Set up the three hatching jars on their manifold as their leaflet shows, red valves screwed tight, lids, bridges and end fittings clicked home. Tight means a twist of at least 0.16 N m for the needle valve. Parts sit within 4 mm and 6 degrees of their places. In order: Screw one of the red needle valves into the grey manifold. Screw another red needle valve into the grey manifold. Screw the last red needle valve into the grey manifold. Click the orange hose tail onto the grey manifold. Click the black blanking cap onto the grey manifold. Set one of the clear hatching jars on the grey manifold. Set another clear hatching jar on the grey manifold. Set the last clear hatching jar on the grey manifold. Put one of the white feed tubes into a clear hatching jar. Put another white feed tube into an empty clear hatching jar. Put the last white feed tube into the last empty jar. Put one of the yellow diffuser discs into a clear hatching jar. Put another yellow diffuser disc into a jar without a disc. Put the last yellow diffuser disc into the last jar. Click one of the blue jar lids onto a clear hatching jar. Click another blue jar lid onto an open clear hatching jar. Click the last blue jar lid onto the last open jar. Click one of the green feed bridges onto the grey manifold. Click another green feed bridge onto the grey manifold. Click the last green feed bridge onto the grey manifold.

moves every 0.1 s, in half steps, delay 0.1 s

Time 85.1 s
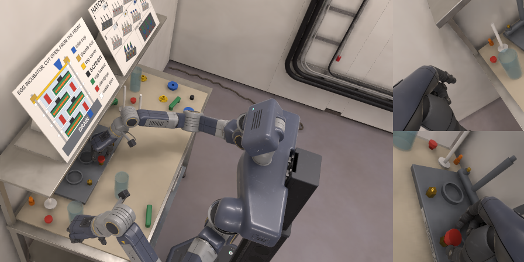C548 R459855507494600500412494452018t515523625i515570625m507543574r490540566l478539559e553827549 L465805394500600500596500472072t515512623i515394624m507456575r490460566l479461560e531805346

R504500501
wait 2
Rt500506500i500496500
hold
Rt500501500
Ri500496500
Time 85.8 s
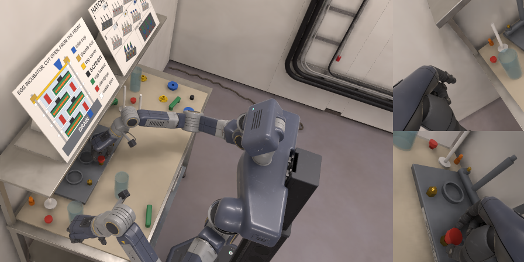C548 R459855507494600500412495452015t515526625i515568625m507543574r490540566l478539559e553828549 L465805394500600500596500472072t515512623i515394624m507456575r490460566l479461560e531805346

Rt500509498i500493499
Rt502524493i503481494m500500497r500500497l500500498
Rt504536486i505470487l501500497
Rt504538484i505468485m500500497r500500497
Ri505467485m500500497r500500497l501501498
Rm500500497l501501498
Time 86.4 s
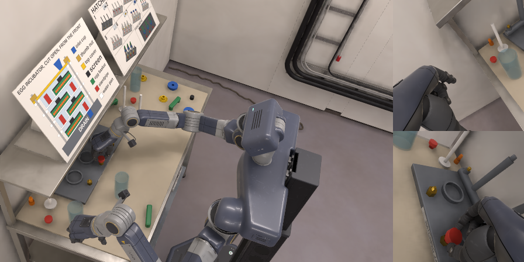C548 R459855508494600500412495452011t515528624i516565625m507543571r491540563l479539557e553828549 L465805395500600500596500472072t515512623i515394624m507456575r490460566l479461560e531805346

Rt505537484i504467484m500500497r500500497l500500498
Rm500500497r500500497l500500498
hold
Rm500500497r499501497l500501498
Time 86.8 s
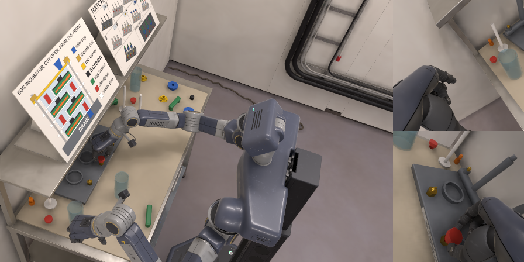C548 R459855507494600500412495452011t514528624i516565625m507544567r491540559l479540554e553828549 L465805395500600500596500472072t515512623i515394624m507456575r490460566l479461560e531805346

R502498501500506500500
R500498500499520502500t506537484m500500497l500501498
R500498500499528502500
R502498501500530500500i505468485m500501498r500501499l500501499
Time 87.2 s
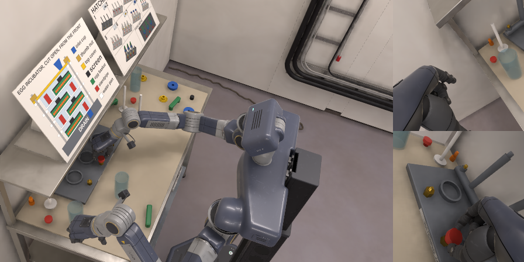C548 R459855507494600500408494461011t514528624i516565625m507544564r490541557l478541552e553828549 L465805394500600500596500472072t515512623i515394624m507456575r490460566l479461560e531805346

R502498501500532500500e497498497
R500498500500532500500
R501498503499532502500t509537484m500501500r500502499
R501498503499532502500
